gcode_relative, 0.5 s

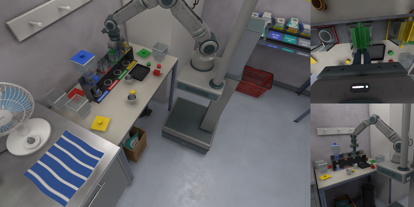R 600 219 191, 0 0 -100, -4 -100 0, 7. Base. Camera -49 995 940, 26 -54 -80, -90 -43 0

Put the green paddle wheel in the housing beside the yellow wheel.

G91 G1 X-0.2 Y0.3 Z-12.8 A0.0 B0.0 C0.0 S0.0
